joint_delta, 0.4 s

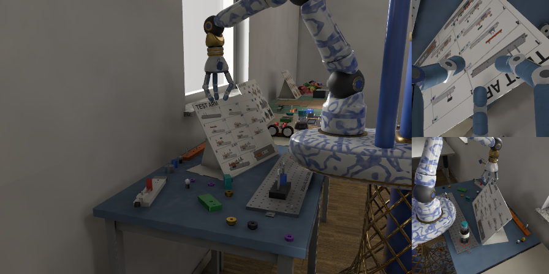R joints -47 28 -53 97 23 70 -12, 497 58 286, -5 0 -100, 100 0 -5, 40, tips 0 -28 147, 24 14 147, -24 14 147. Torso joints 581. Base. Camera 32 1258 445, 38 -89 -24, -92 -39 -2

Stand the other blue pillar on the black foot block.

R678673550214589603464501t500501500i499499500m500500500 B500500500
